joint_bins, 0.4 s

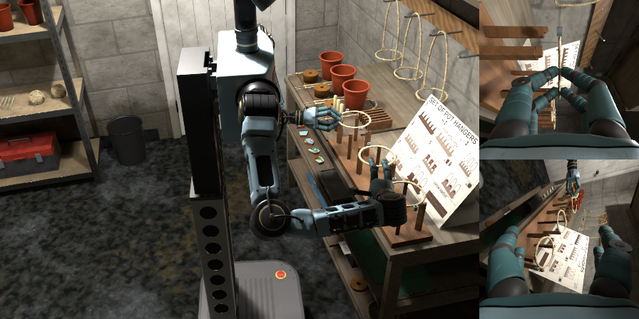R joints -7 52 -1 102 118 -78 -74, 391 -215 1010, 4 92 -39, 20 37 91, 112, tips 19 -66 131, 19 66 131, -19 66 131, -19 -66 131. L joints 12 71 -87 102 -92 -72 -29, 387 319 904, 99 -17 -1, 0 0 100, 0, tips 18 9 130, 19 -7 131, -19 -7 130, -19 9 130. Torso joints 795. Base. Camera 50 -1322 1931, -3 81 -59, 100 -1 -7

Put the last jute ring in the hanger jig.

128 128 128 128 128 128 128 255 128 128 128 128 128 128 128 128 128 128 128 128 126 116 128 113 129 128 130 0 128 128 128 128 128 128 128 128 128 128 128 128 128 128 128 128
